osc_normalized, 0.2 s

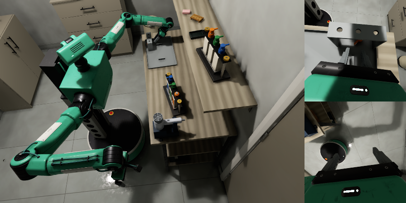R 403 -564 332, 0 0 -100, 0 -100 0, 110. L 388 713 69, -64 -11 -76, -11 99 -5, 36. Base. Camera 650 -773 1250, -15 55 -82, 99 11 -10

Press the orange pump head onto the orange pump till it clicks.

[0.000, 0.000, 0.000, 0.000, 0.000, 0.000, -1.00, -0.122, 0.078, -0.051, 0.003, 0.174, 0.151, 0.34, 0.000, 0.000, 0.000]
